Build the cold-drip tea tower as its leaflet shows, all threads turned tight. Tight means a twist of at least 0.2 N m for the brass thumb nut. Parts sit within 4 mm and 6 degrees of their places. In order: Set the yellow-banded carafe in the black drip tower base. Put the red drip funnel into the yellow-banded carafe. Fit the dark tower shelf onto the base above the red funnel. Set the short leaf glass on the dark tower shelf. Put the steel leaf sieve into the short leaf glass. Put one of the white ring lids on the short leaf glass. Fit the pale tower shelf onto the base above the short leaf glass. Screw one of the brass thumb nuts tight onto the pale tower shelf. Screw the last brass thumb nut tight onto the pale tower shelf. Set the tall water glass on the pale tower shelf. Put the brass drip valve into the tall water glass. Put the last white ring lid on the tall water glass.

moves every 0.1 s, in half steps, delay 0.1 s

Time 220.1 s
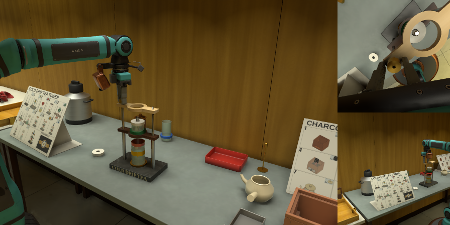C519 R451581515500600500550500413036

hold
R498498499
R498498499501518498500
R498498499500560500500
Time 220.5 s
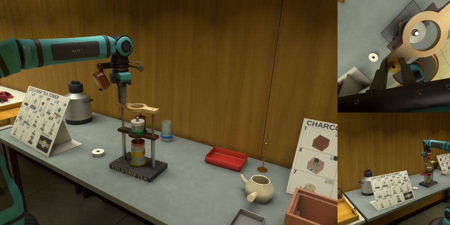C519 R451581515500600500550500413026

R498498499500602500500
R498498499500626500500
R499498498500634500500
R498498498500636500500
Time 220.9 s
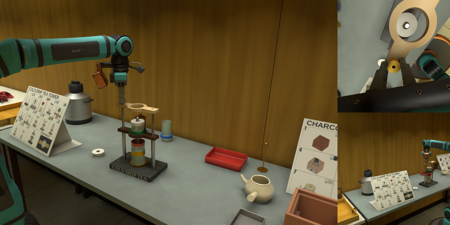C519 R451581515500600500503500400026

R498498498500636500500
R497498499500636500500
R499498498500636500500
R499498499500636500500
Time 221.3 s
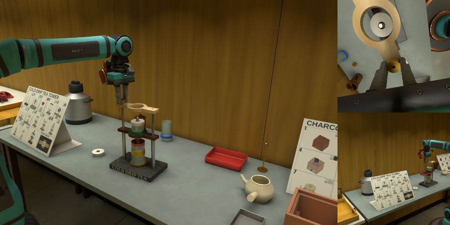C519 R451581515500600500429500429026

R498498499500638500500
R498498499500638500500
R498498498500638500500
R498498498500636500500
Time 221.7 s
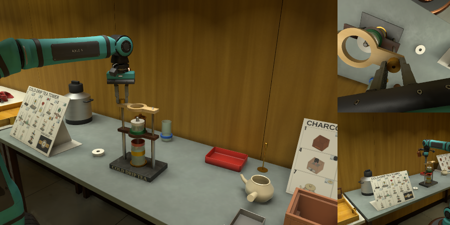C519 R451581515500600500400500504026

R498498499500636500500
R497498499500636500500
R499498498500636500500
R498498499500636500500
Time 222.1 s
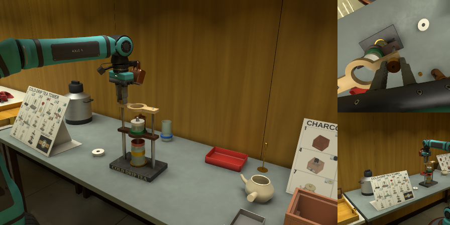C519 R451581515500600500435500576026

R498498499500636500500
R498498499500638500500
R498498498502638500500
R498498498502636500500
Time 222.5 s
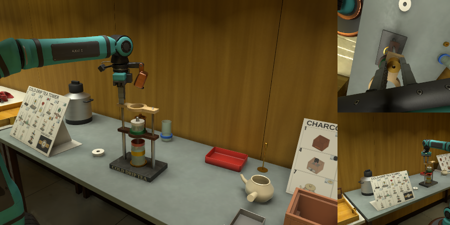C519 R451581515500600500501500600026

R497498499500636500500
R499498498500636500500
R499498499500638500500
R498498499500638500500
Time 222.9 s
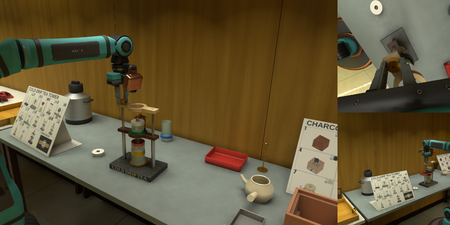C519 R451581515500600500581500559026

R498498499500636500500
R498498500500636500500
R498498498500620500500
R498498498500578500500
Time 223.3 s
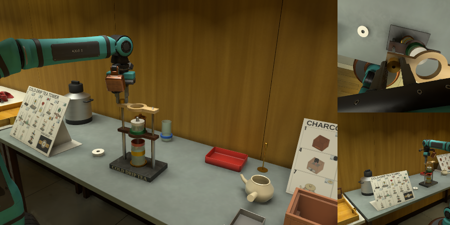C519 R451581515500600500598500481026

hold
hold
hold
hold
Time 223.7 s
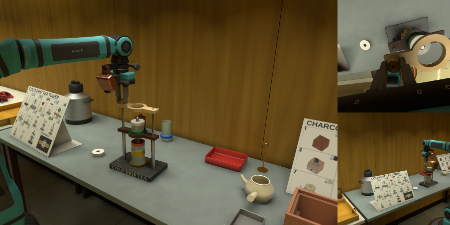C519 R451581515500600500586500449026

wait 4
R496498498500500500510
hold
hold
hold
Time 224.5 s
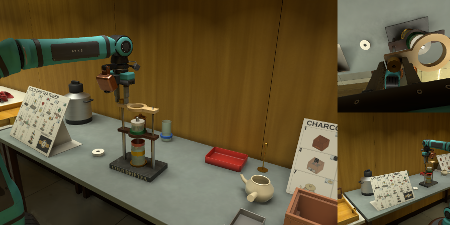C519 R451581515500600500586500449036

R500498500502484499500
R499498498502442499500
R499498498500400500500
R497498499500374500500
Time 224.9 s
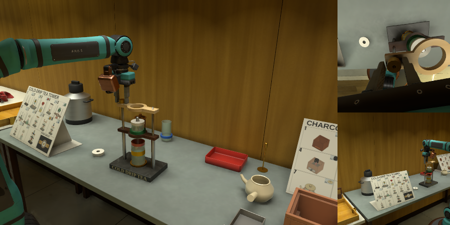C519 R451581515500600501591500459036

R498498500500366498500
R498498498500364498500
R498498498500362498500
R499498497500362500500
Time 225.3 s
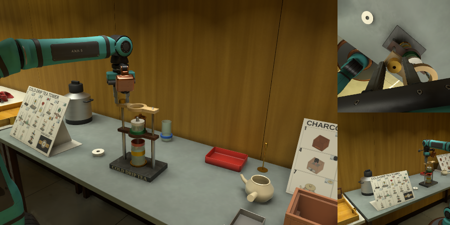C519 R451581515500600500590500544036

R498498499500364500500
R499498499500364500500
R499498498502364499500
R499498498502364499500
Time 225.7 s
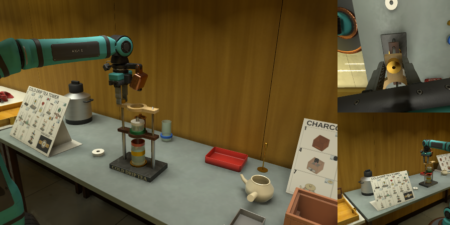C519 R451581515500600500528500596036

R500498498500364498500
R498498498500364498500
R498498498500364498500
R499498497500364500500
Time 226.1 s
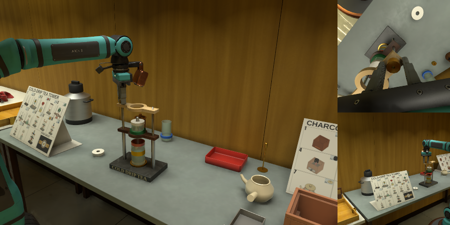C519 R451581515500600500449500586036

R498498499500362500500
R499498499500362500500
R499498498500364500500
R499496498500364500500
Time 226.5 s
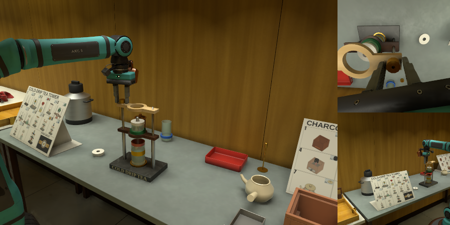C519 R451581515500600500402500521036

R498498498500364500500
R498498498500364500500
R499498497500364500500
R498498499500364500500
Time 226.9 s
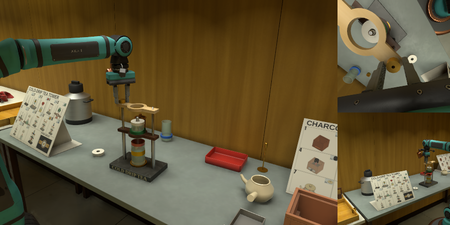C519 R451581515501600500418501443036

R498498499500364500500
R499498498500362500500
R499498498500362500500
R498498499500364500500
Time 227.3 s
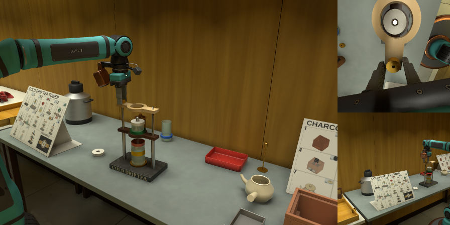C519 R451581515500600501486501401036

R498498498498382500500
R498498498498422500500
hold
R498498499
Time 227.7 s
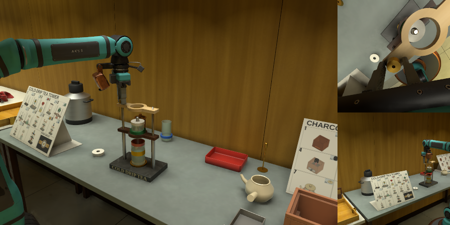C519 R451581515500600500547500412036

R498498499501500498464
hold
hold
R498496499500500500500
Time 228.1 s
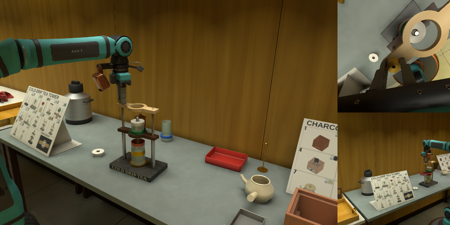C519 R451581515500600500549500413026

R498496499500516500500
R498498499500558500500
R498498499500600500500
R498498499500626500500
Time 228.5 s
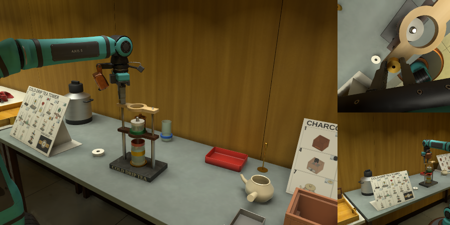C519 R451581515500600500532500405026

R498498500502634500500
R498498498502636500500
R498498498500638500500
R497498499501638502500
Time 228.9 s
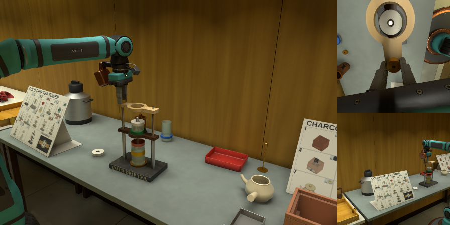C519 R451581515500600500454500411026

R499498498501636502500
R499498499501636501500
R497498498502636501500
R497498497502638501500
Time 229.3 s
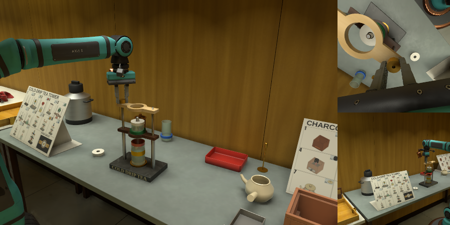C519 R451581515500600500404500474026

R496498497502638500500
R498498498502636500500
R498498499502636500500
R496498497502636499500
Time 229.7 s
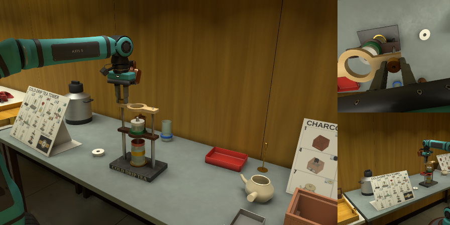C519 R451581515500600500415500553026

R496498498500636500500
R497498497500636500500
R496498498500638500500
R496498499500638500500
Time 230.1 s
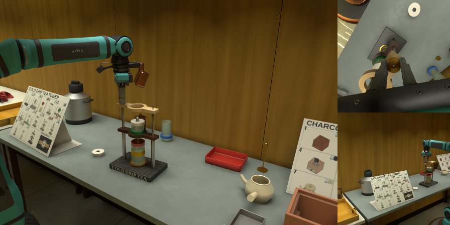C519 R451581515500600500481500598026

R496498498500636500500
R496498498500636500500
R496498499500636500500
R497498499500638500500
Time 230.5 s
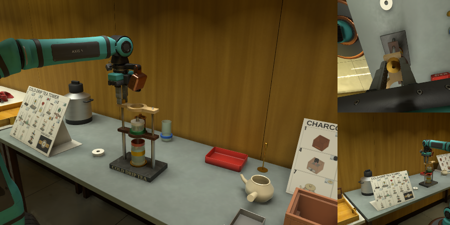C519 R451581515500600500559500581026

R497498500500636500500
R496498499500636500500
R496498498500636500500
R496498499500638500500
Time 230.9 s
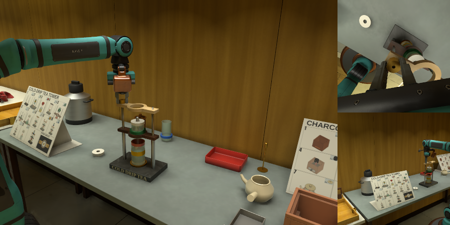C519 R451581515500600500598500522026

R498498500500620500500
R498498498500578500500
hold
R497496499
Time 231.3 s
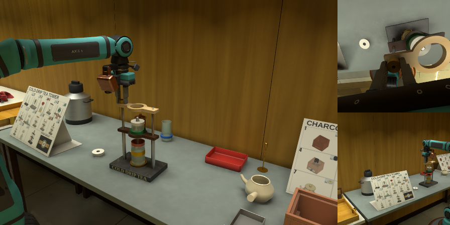C519 R451581515500600500587500451026

hold
hold
R497496499500500500510
hold
hold
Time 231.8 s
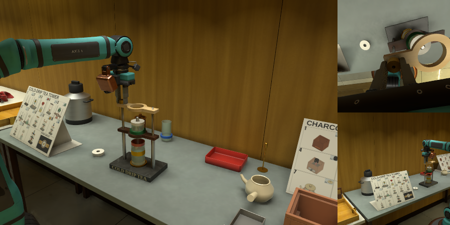C519 R451581515500600500586500449035

hold
R499500498500498500500
R499498498502464499500
R499498498502418499500
R499498498500382500500
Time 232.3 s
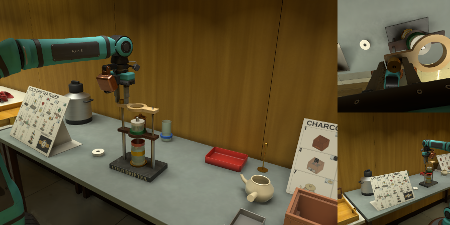C519 R451581515500600500589500454036

R497498499500368500500
R498498498500364498500
R498498498500364498500
R499498498501364498500
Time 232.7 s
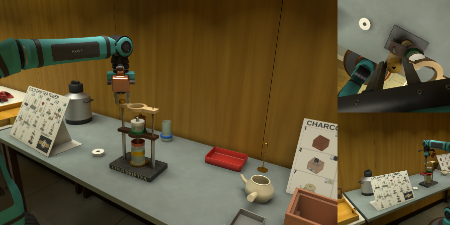C519 R451581515500600500597500525036

R498498499500364500500
R498498499500364500500
R499498498500364500500
R499498498502362499500
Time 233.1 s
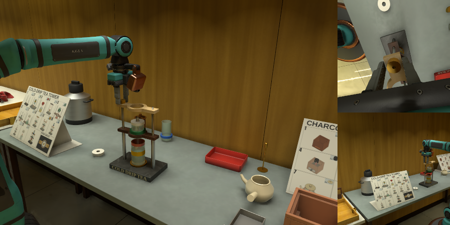C519 R451581515500600500547500588036

R499498498501362498500
R498498498500364498500
R498498498500364498500
R499498497500364500500
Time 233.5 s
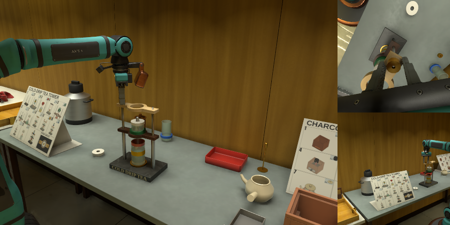C519 R451581515500600500467500595036

R499498497500364500500
R499498499500364500500
R499498498500364500500
R499498498500362500500
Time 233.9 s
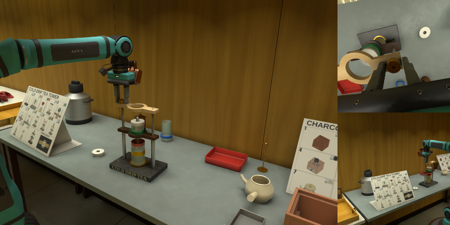C519 R451581515500600500409500541036

R498498498500362500500
R498498498500364500500
R498496498500364500500
R499496497500364500500
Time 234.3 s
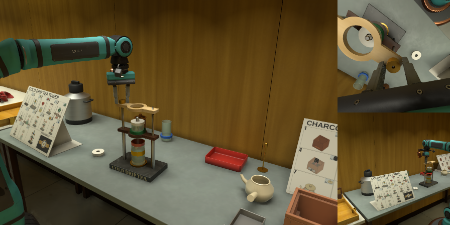C519 R451581515500600500408500460036

R498498499500364500500
R499498499500364500500
R499498498500364500500
R499498498500362500500
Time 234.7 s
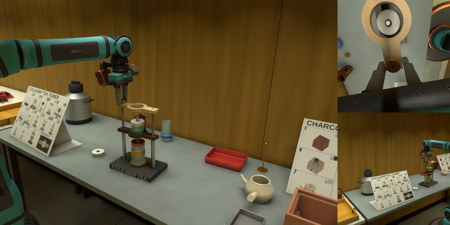C519 R451581515500600501466501406036

R498498500500366500500
R498498500498400500500
R498498499498444499500
hold
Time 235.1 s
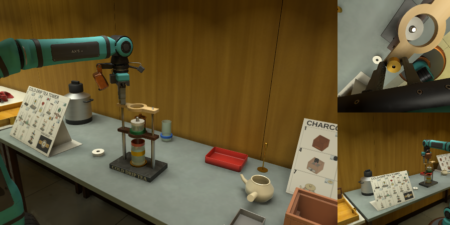C519 R451581515500600501541501409036

R499498497501496498464
hold
hold
hold
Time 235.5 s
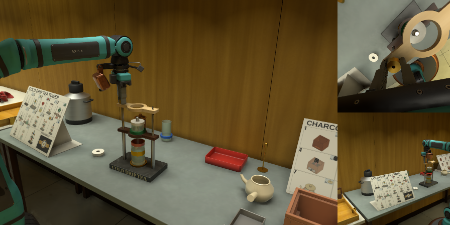C519 R451581515500600500550500413027

R498498499500504500500
R498498499500536500500
R498498499500578500500
R498498499500610500500
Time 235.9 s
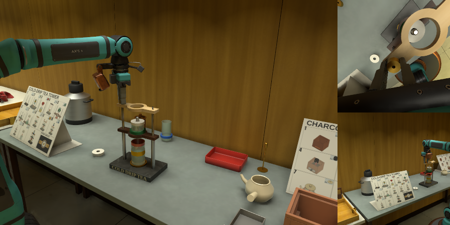C519 R451581515500600500539500408026

R498498499500624500500
R498498498500628500500
R498498498502630500500
R498498499500632500500
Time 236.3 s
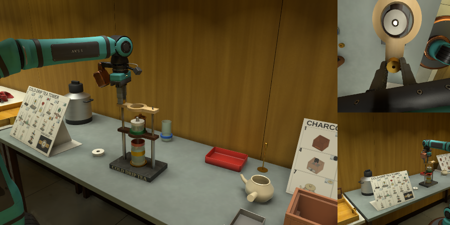C519 R451581515500600500467500405026

R497498499501632502500
R499498498501630502500
R499498499501630501500
R498498499502630501500
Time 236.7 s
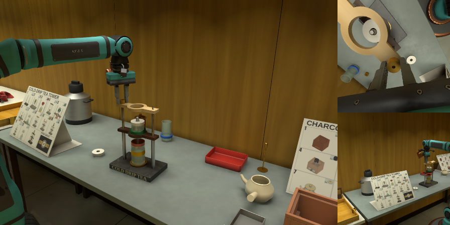C519 R451581515500600500410500456026

R498498499502630501500
R498498498502630500500
R498498498502630500500
R498498499502630500500
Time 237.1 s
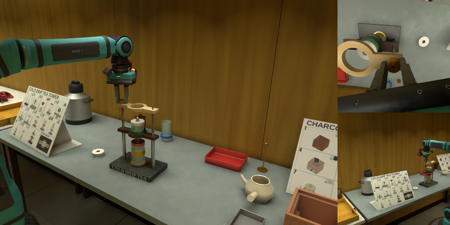C519 R451581515500600500406500533026

R497498499502630499500
R497498500502630499500
R499498499501630499500
R498498499500630500500
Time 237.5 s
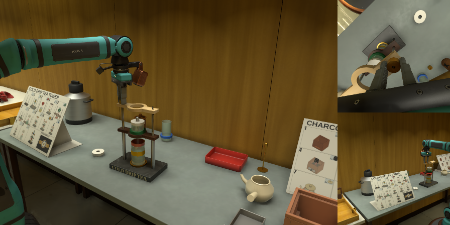C519 R451581515500600500456500590026

R498498499500632500500
R498498498500632500500
R498498498502630500500
R498498499500630500500
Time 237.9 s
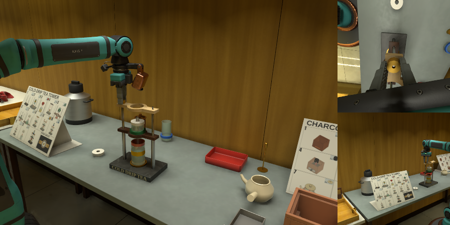C519 R451581515500600500533500594026

R497498499500630500500
R497498500500618500500
R499498499500602500500
R498498499500590500500
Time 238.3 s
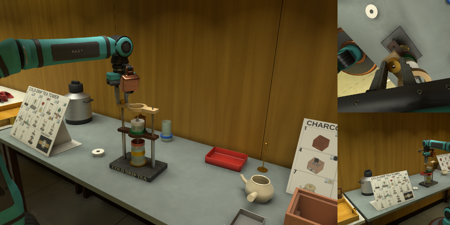C519 R451581515500600500588500547026

R498498499500584500500
R498498499500562500500
R498498500500536500500
hold
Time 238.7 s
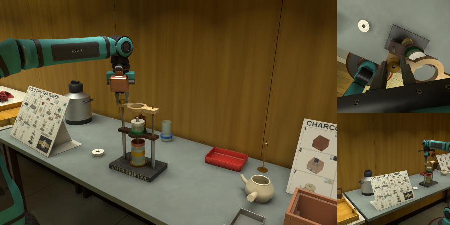C519 R451581515500600500600500506027

R498498498
hold
hold
R498498498502504500524
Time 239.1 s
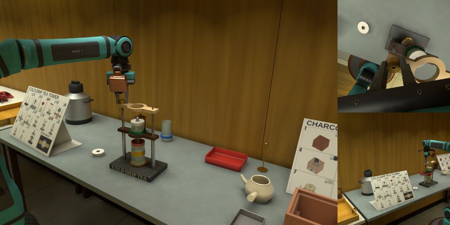C519 R451581515500600500600500503026

hold
hold
hold
hold
hold
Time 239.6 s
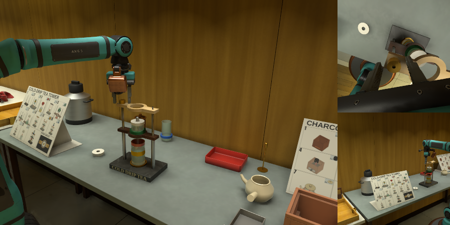C519 R451581515500600501600500502050

R498464504
R498432510498498500500
R500418520496488500500
R501432526494476500500
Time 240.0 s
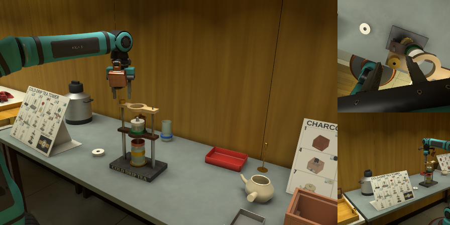C519 R451575517500600500600500503050

R503458532490464500500
R504478532488458497500
R504492533488454496500
R506500532489454496500
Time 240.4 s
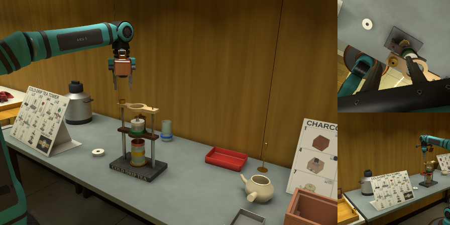C519 R451568522502600494597500523050

R506506533488454497500
R507510534489454496500
R509516539489454495500
R511520540490456493500
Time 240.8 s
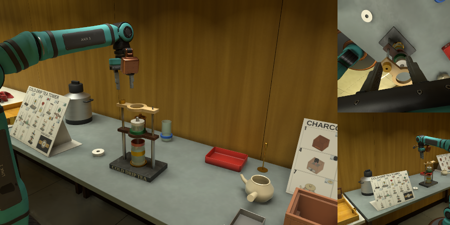C519 R453569528506599488587500549050

R512528545489456491500
R515538548490456490500
R518550554490454490500
R520560557490456488500
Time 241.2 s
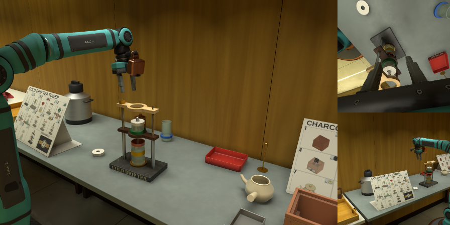C519 R455575536515598484571501571050

R522570562491456487500
R523578564493456485500
R521576561494454485500
R520574556496454486500
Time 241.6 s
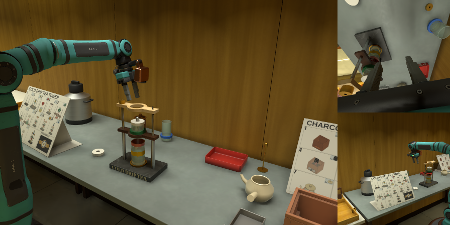C519 R460587547526595484549501587050

R518568552496454488500
R516564547497454488500
R516560545498454488500
R514556544501454489500
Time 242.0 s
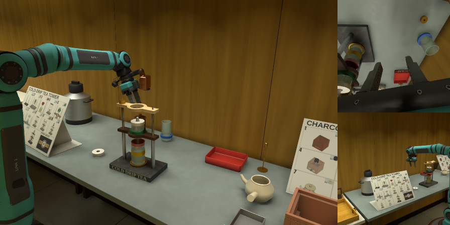C519 R463599557537593490523501597050

R512554540502454489500
R511552539501454492500
R510550537501454492500
R510548536502454492500
